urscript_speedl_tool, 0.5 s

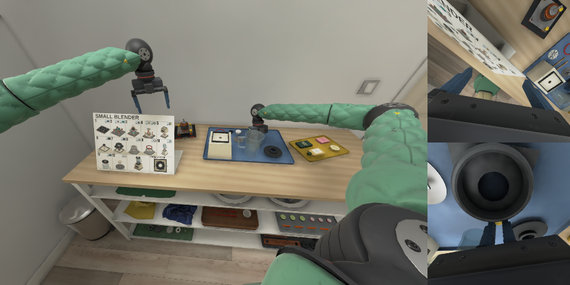R 281 569 709, 9 94 -33, 97 0 25, 15. L -266 271 599, 0 100 0, 91 0 42, 110. Base. Camera 591, 0 62 79, 100 0 0

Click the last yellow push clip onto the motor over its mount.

speedl(in_tool([-0.017, -0.012, -0.069, 0.03, -0.01, 0.07]), a=5) # right
rq_move(233) # right
speedl(in_tool([0.001, 0.000, 0.001, 0.00, 0.00, 0.00]), a=5) # left
rq_move(0) # left
set_base([0.000, 0.000, 0.000])
